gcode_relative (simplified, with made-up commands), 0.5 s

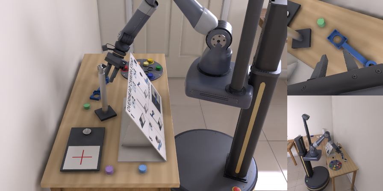R 559 160 88, 25 51 -82, 89 -45 -1, 40. Base. Camera -48 1255 898, 28 -75 -60, -94 -35 0

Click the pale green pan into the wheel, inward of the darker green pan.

G91 G1 X34.8 Y124.8 Z-12.5 A0.8 B-0.8 C13.1 S40.3
